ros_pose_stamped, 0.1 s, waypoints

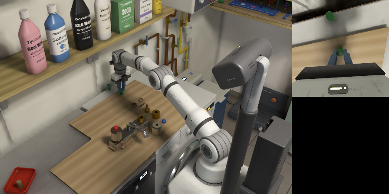R 784 -183 48, -1 0 -100, -12 -99 0, 19. Base. Camera -306 886 1147, 51 -61 -61, -77 -64 0
pose: {position: {x: 0.7836, y: -0.1833, z: 0.0478}, orientation: {x: -0.998, y: 0.059, z: 0.004, w: 0.000}}
gripper: {position: 0.0187}
base: {forward: 0.0000, left: 0.0000, turn_left: 0.000}

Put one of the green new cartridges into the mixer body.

pose: {position: {x: 0.7839, y: -0.1833, z: 0.0555}, orientation: {x: -0.998, y: 0.059, z: 0.005, w: 0.000}}
gripper: {position: 0.0000}
base: {forward: 0.0000, left: -0.0001, turn_left: 0.001}
